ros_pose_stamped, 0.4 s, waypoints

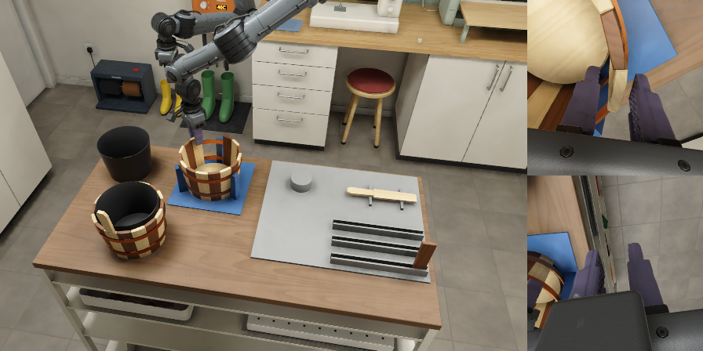R 320 -260 280, 0 0 -100, -72 -70 0, 25. L 377 -33 150, 2 9 -100, -10 -99 -9, 30. Base. Camera 996 1061 1155, -47 -55 -69, -76 65 1
right_pose: {position: {x: 0.3199, y: -0.2601, z: 0.2798}, orientation: {x: 0.921, y: -0.389, z: 0.000, w: 0.001}}
right_gripper: {position: 0.0254}
left_pose: {position: {x: 0.3770, y: -0.0332, z: 0.1501}, orientation: {x: -0.998, y: 0.051, z: -0.006, w: 0.046}}
left_gripper: {position: 0.0300}
base: {forward: 0.0000, left: 0.0000, turn_left: 0.000}

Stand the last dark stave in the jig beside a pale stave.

right_pose: {position: {x: 0.3200, y: -0.2600, z: 0.2798}, orientation: {x: 0.921, y: -0.389, z: 0.000, w: 0.001}}
left_pose: {position: {x: 0.3644, y: 0.0059, z: 0.1925}, orientation: {x: -0.999, y: -0.019, z: -0.001, w: 0.042}}
base: {forward: 0.0000, left: 0.0002, turn_left: 0.000}
